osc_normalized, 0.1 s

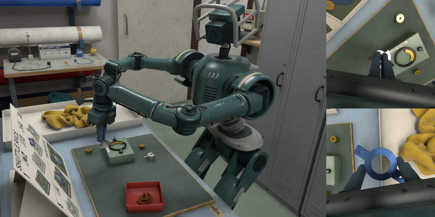R 505 -261 112, 40 7 -92, 14 -99 -2, 71. L 575 11 126, 7 -9 -99, -81 -59 0, 5. Base. Camera 847 957 659, -45 -80 -39, -88 48 3

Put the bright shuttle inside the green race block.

[0.000, 0.000, 0.000, 0.000, 0.000, 0.000, -0.11, -0.061, -0.033, -0.004, -0.030, 0.024, -0.255, 1.00, 0.000, 0.000, 0.000]
